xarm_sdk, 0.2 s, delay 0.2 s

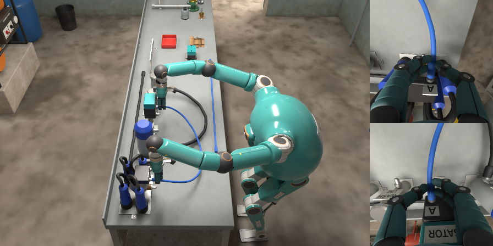R 627 -133 1060, 1 1 -100, 2 100 1, 8, tips 0 -14 144, 12 9 146, -12 12 146. L 624 366 1066, -1 0 -100, -2 100 0, 7, tips 0 15 145, 12 -7 146, -12 -12 146. Base. Camera 501 1310 2357, 0 -71 -70, -100 0 0
right.set_servo_cartesian([627.2, -132.9, 1059.9, 179.7, 0.4, 178.6])
right.set_gripper_position(52)
right.move_thumb(0.0, -14.5, 144.0)
right.move_index(11.5, 8.7, 146.1)
right.move_middle(-11.5, 12.0, 146.0)
left.set_servo_cartesian([623.7, 365.6, 1066.0, 179.7, -0.5, -178.6])
left.set_gripper_position(48)
left.move_thumb(0.0, 14.7, 144.8)
left.move_index(11.5, -6.6, 146.3)
left.move_middle(-11.5, -12.3, 146.1)
base.move(0.0, 0.0, 0.0)

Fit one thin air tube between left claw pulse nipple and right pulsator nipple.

right.set_servo_cartesian([647.1, -132.9, 1054.9, 179.4, 1.5, 178.2])
right.set_gripper_position(0)
right.move_thumb(0.0, 18.7, 123.2)
right.move_index(11.5, -18.8, 129.9)
right.move_middle(-11.5, -14.5, 131.7)
left.set_servo_cartesian([644.1, 365.5, 1060.5, 179.8, 0.8, -178.8])
left.set_gripper_position(0)
left.move_thumb(0.0, -18.8, 124.0)
left.move_index(11.5, 21.4, 130.2)
left.move_middle(-11.5, 13.7, 131.9)
base.move(-0.2, -0.1, 0.0)
